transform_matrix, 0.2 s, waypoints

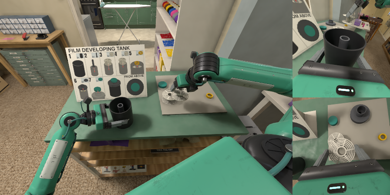R 455 -386 983, 49 -14 -86, -28 -96 0, 87. L 497 -82 905, -4 -97 -26, -100 4 -1, 98. Camera 127 -37 1367, 64 -30 -71, -43 -90 0
right matrix: 0.825 -0.278 0.492 0.455 -0.239 -0.961 -0.142 -0.386 0.512 -0.001 -0.859 0.983; gripper: 0.087
left matrix: -0.018 -0.999 -0.036 0.497 -0.257 0.040 -0.966 -0.082 0.966 -0.008 -0.258 0.905; gripper: 0.098

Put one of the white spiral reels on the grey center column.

right matrix: 0.859 0.003 0.512 0.472 0.004 -1.000 -0.001 -0.270 0.512 0.003 -0.859 1.011; gripper: 0.072
left matrix: -0.018 -0.999 -0.035 0.497 -0.257 0.039 -0.966 -0.083 0.966 -0.009 -0.257 0.905; gripper: 0.086
